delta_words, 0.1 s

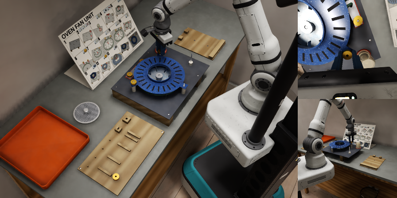R 56 1034 1096, 0 100 0, -55 0 83, 24. Base. Camera 1170, 0 79 61, 100 0 0

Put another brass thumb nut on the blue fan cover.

R down 5 close 10 B500500500
